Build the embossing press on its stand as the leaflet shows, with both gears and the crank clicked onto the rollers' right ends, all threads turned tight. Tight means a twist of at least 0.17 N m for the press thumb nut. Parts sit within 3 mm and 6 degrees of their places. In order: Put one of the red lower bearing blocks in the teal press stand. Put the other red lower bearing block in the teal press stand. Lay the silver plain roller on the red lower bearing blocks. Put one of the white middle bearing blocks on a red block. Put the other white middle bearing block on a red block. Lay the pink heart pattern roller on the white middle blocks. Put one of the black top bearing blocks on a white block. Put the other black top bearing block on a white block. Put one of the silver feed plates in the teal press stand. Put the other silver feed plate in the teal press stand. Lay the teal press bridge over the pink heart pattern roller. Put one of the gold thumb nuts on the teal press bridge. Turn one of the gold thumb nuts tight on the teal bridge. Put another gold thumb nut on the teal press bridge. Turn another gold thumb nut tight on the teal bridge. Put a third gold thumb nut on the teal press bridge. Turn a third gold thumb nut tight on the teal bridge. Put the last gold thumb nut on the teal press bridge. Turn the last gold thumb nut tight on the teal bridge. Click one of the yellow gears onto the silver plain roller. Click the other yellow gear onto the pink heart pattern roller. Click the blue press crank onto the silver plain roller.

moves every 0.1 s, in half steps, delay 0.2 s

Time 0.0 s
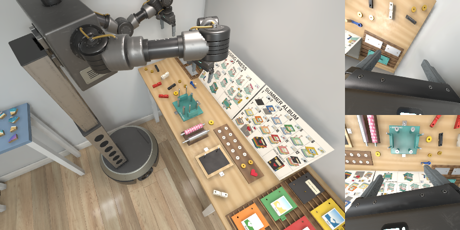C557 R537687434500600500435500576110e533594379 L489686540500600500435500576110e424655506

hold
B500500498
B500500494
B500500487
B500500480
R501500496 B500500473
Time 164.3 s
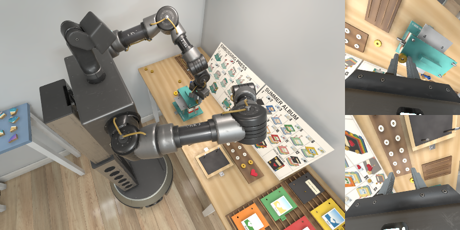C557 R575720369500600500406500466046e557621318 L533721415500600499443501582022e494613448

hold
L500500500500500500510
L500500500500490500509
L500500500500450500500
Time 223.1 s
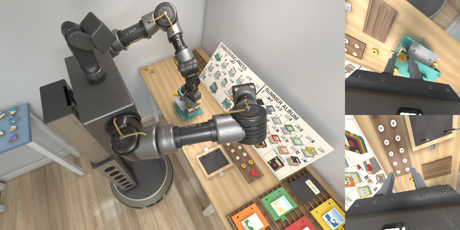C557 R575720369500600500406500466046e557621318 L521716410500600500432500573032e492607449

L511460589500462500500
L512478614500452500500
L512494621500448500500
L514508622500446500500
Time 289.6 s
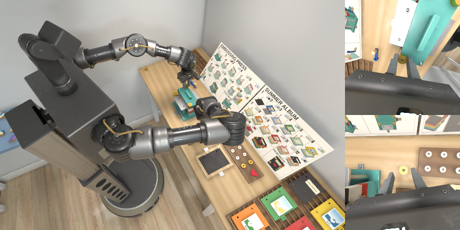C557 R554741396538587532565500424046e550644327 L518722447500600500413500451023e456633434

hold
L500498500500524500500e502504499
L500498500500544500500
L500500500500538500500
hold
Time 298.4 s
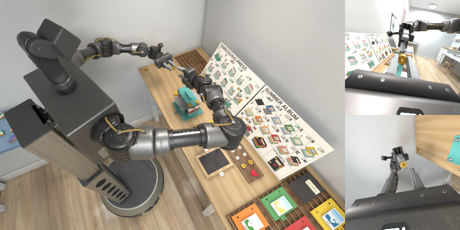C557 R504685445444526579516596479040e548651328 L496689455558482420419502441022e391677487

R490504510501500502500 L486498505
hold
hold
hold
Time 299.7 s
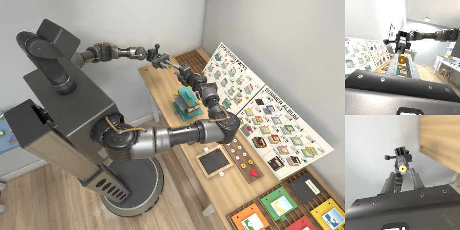C557 R498687451443524578514597480040e546655335 L493689457557476421419500441022e388681485

R471510532
R483508523
R491504514
R495502506
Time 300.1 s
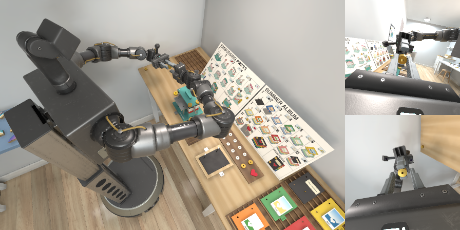C557 R492689458443524578514597480040e544657342 L493689457557476422419500441022e388681485

hold
hold
R500498500500500500460
hold
hold
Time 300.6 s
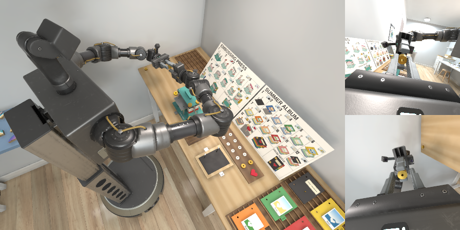C557 R492689459443524578514597480040e543658343 L493689457557476421419500441022e388681485

hold
hold
hold
hold
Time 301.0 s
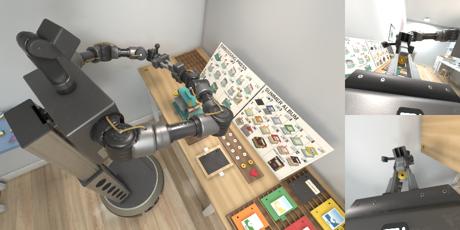C557 R492689459443525578514597480022e543658343 L493689457557476422419500441022e388681485

hold
L500500500500500500516
hold
hold
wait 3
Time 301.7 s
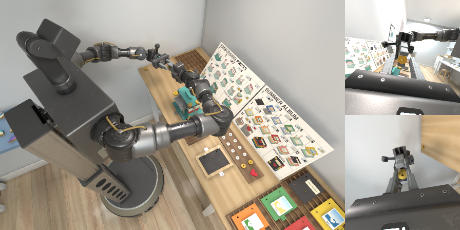C557 R492689459443524578514597480022e543657343 L493689457557476422419500441038e388681485

R507498487 L492504509
R517494477501500494500 L484508522
R527496472503494475500e514460479 L479518539501500502500
R532502476506486452500e514432492 L482528549506500505500
R531510481509476433500 L490548560519502515500
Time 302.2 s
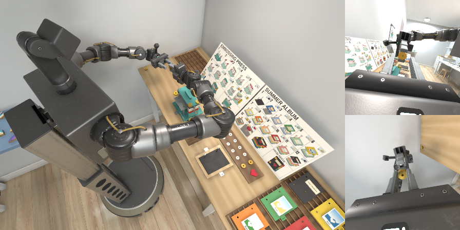C557 R495689455444528578521596482022e545654340 L491690461557476421419500441038e387680486

R529516488509468420500 L499566568533502527500
R528518491510462417500 L505572572548502536500
R530520493508458418500 L501574567556502543500
R530520490506452422500 L495572566559502548500
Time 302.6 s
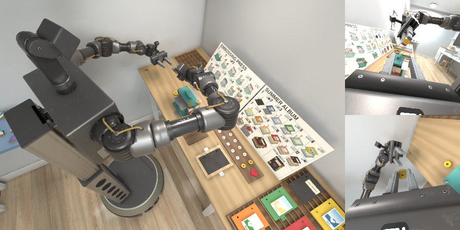C557 R501691452449551570569572498022e546637343 L490703474558503419419499442038e394669489

R528518491505448424500 L486572571562500548500
R528520491501444429500 L472570569562500548500
R527522492498440431500e455424560 L456564564561500547500
R525524493496434435500e445430567 L435554550560500545500
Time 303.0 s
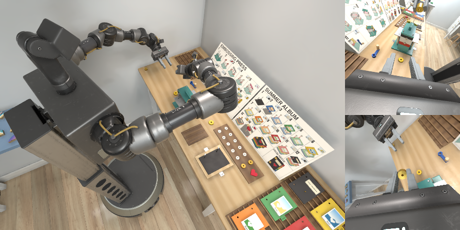C557 R508696450461575553591522535022e540621353 L486719490546558433419496441038e404650490

R525522493493430438500e445450567 L419546539561498547500e498414504
R524524492490430444500e451476560 L409540532561498547500e494432502
R524524492487426447500e452492562 L407536530561500547500e496452498
R524528492485422451500e447500566 L411538535561500547500e508476494
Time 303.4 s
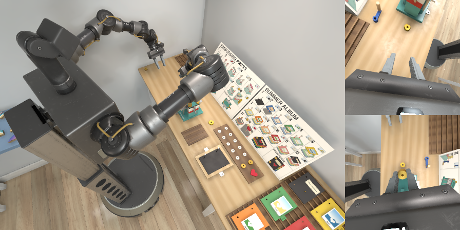C557 R513700449474590535571493570022e530611366 L472727498526588461421496438038e404634491

R520526493483422458500e442508569 L419538542561498547500e521502491
R515528493478422464500e432508569 L426540549558498544500e532524483
R514530492476426468500e422504569 L436540554556500540500e544534479
R511532494479438476500 L448538554544500532500e541544481
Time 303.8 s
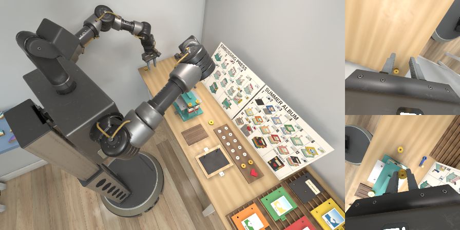C557 R517706447489599514520489597022e518612379 L455735507496600502423498436038e407633490

R506534495485454484500 L459536549531500521500e527546487
R505528496491474492500 L472530536517498512500
R502522499 L484522522508500507500
R502516499 L494512509
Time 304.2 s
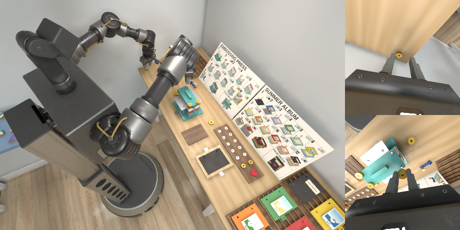C557 R519713447500600500484500599022e507614388 L445742518478594526424500435038e413640487

R499510498 L498504501
hold
hold
hold
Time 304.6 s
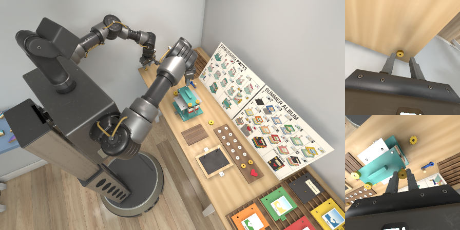C557 R519715447500600500484500599022e507616389 L445743518478594526423500436038e413642486

hold
hold
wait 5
R500504500500496500500
R499510498500490500500
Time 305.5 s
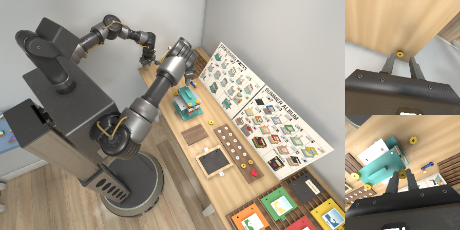C557 R519715447500600500485500599022e507616389 L445743518478594526423500436038e413642486

R496518498500482500500
R496522498500480500500
R496524498500486500500
R499522498
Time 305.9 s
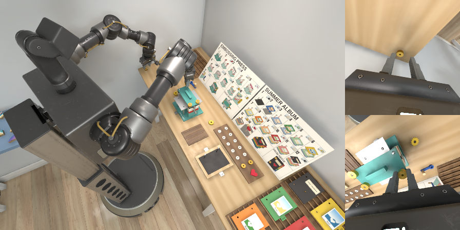C557 R518718446500600500474500597022e506617390 L445743518478594526423500436038e413642486

R500516500
R500510500
hold
hold
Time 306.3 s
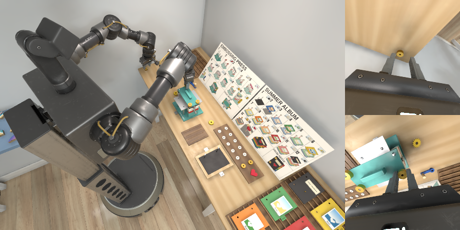C557 R518721446500600500472500596022e506620390 L445743518478594526423500436038e413642486

R500502500500548500500e512524496
R498502501500596500500
R500502500500622500500e518544494
R500502500500624500500
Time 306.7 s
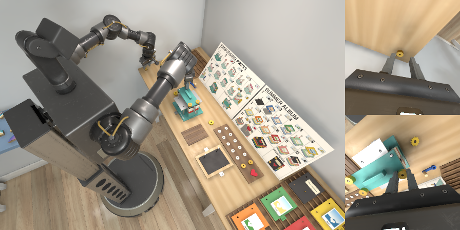C557 R518721446500600500503500600022e508623389 L445743518478594526423500436038e413642486

R500502500500626500500
R500502500500624500500
R500502500500626500500
R501502502500624500500
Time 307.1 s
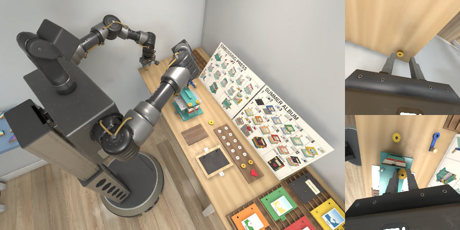C557 R518721446500600500579500562022e511630388 L445743518478594526423500436038e413642486

R501502502500626500500e504520502
R501502502500626500500
R501502502500626500500e500504500
R503502500500624500500e499498498
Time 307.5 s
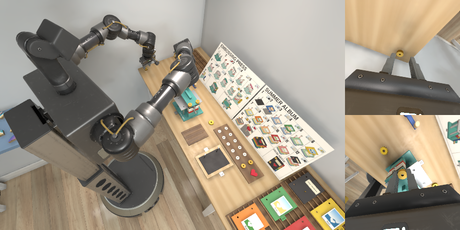C557 R518721446500600500595500468022e511635388 L445743518478594526423500436038e413642486

R503502500499624498500e498498504
R503502500499624498500e498502504
R503502500500622500500e499502498
R503502500500624500500e499500498
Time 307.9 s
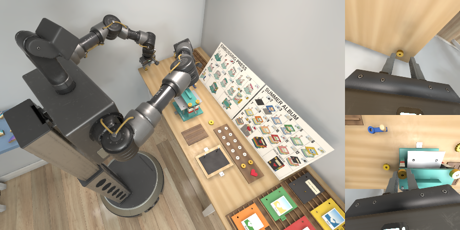C557 R518721446500600500536500407022e511634388 L444743518478594526423500436038e413642486

R502502499499626498500e497500502
R502502499500624500500e498500501
R502502499500624500500e500498500
R502502499500624500500e499498498
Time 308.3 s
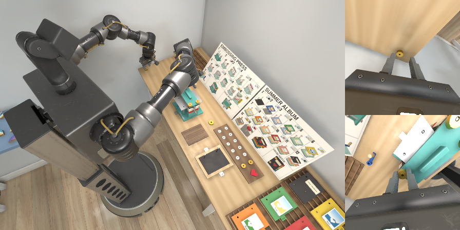C557 R518721446500600500451500413022e512634388 L445743519478594526424500436038e413642486

R502502499500622500500e500504497
R502502499500622500500e500504497
R502502499500622500500e499502498
R500502497500624500500e499500498
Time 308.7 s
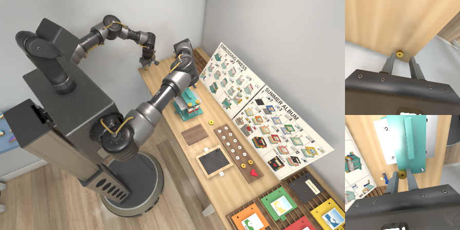C557 R518721446500600500402500482022e512634388 L445743519478594526423500436038e413642486

R500502497500624500500e500500497
R500502497500616500500
R500502497500574500500
R500502497500532500500
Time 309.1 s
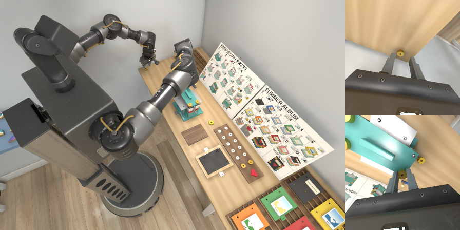C557 R518721446500600500415500553022e512635388 L445743518478594526423500436038e414641486

hold
hold
R499502498498498501510
R499502498498490501509e495494504
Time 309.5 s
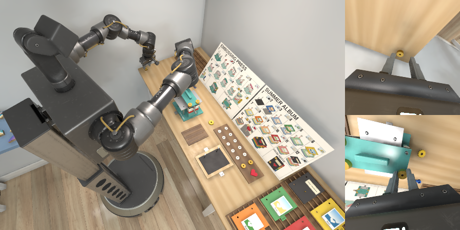C557 R518721446500600500424500565022e512636388 L445743518478594526423500436038e414641486

R500500500500452500500
R502496499502412499500e500472500
R502496499500390500500
R500498500500386500500
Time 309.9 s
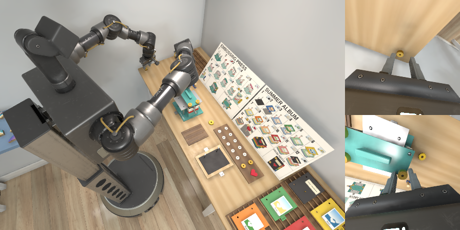C557 R518722446500600500408500539031e511633389 L445743518478594526423500436038e414641486

R499502498500386500500
R501496502500386500500
R500498500500386500500e497486500
R498498501500386500500e497496500
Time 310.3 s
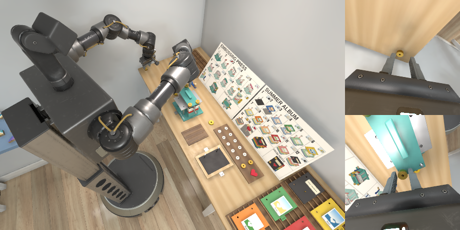C557 R518722446501600500409500460031e510628389 L445743518478594526423500436038e414641486

R499498498500384500500e499500498
R500496500500384500500e502496499
R500498500500386500500e500496500
R499502498498386501500e501502502
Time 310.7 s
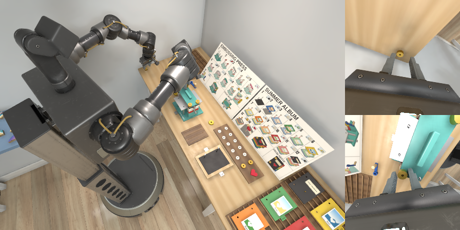C557 R518721446501600500467500406031e510627389 L445743519478594526423500436038e413641486

R500500500498384501500e501502502
R500500500500386500500e502504499
R500500500500386500500
R500500500500384500500e500498500
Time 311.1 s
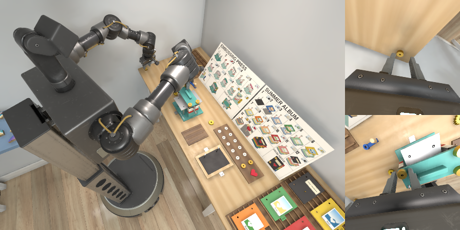C557 R518721446500600500545499411031e510627389 L445743518478594526423500436038e414642486

R500500500500384500500e500504500
R500500500501384502500
R500500500500386500500e500496500
R500498500500384500500e500502500
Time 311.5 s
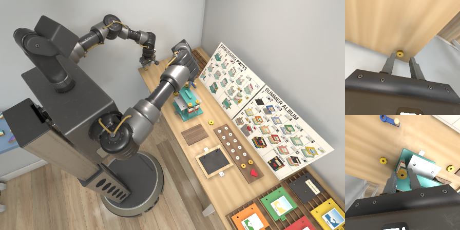C557 R518721446500600500596500472031e510627389 L445743518478594526423500436038e413642486

R500500500500384500500e500504500
R500500497498384501500e498502501
R499500498500384500500e502502499
R500500500500384500500e500504500
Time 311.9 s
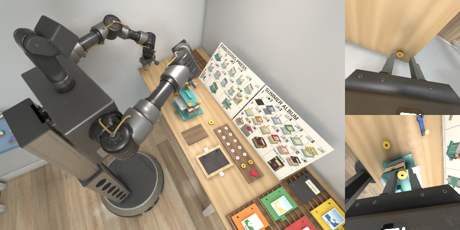C557 R518721446500600500586500550031e510627389 L445743518478594526423500436038e414641486

R500500500500386500500
R500500500500394500484
R499498498500432500500
R500498500500480500500
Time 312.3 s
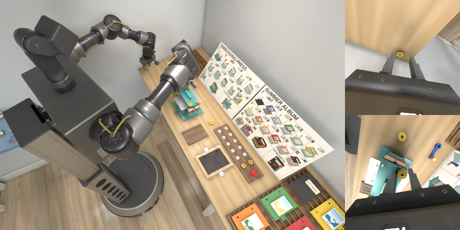C557 R518721446501600500524500597031e509625389 L445743518478594526423500436038e414641486

R500500500500544500500
R500500500500594500500
R500500500500618500500
R500500500500624500500
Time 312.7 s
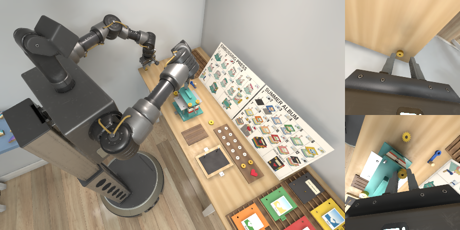C557 R518721446501600500542500591023e510627389 L445743518478594526423500436038e414641486

R500500500500624500500
R500500500500624500500
R500500500500624500500
R500500500502624499500e506510498
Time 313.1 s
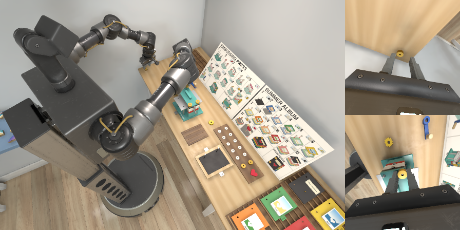C557 R518721446500600499597500525023e511632389 L445743518478594526423500436038e413641486

R500500500502624499500e504498499
R501500502500624500500e500496500
R501500502500624500500e500498503
R503500500500624500500e500500497
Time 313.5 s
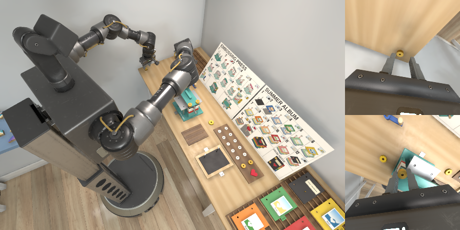C557 R518721446500600500581500441023e511633389 L445743518478594526423500436038e414641486

R503500500500626500500e503500500
R502500499499624498500e496500501
R502500499499622498500e498500501
R502500499499624498500e498498501
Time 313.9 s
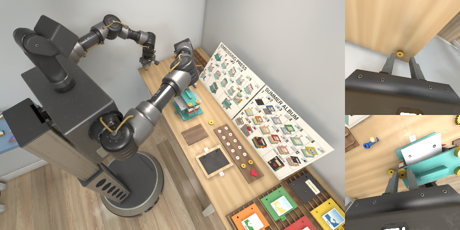C557 R518721446500600500507500400023e511634389 L445743518478594526423500436038e414641486

R502500499500624500500e501502502
R502500499500624500500e498502501
R502500499499624498500e498502501
R502500499499624498500e498502501
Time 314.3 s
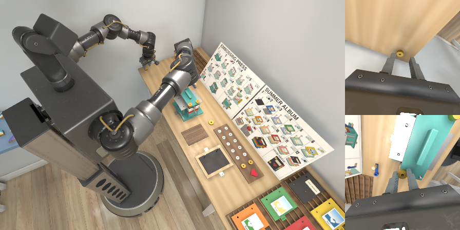C557 R518721446500600500428500431023e511634389 L445743519478594526424500436038e414641486

R502500499500624500500e503500500
R502500499500624500500e500496500
R502500499500626500500e498496501
R502500499500624500500
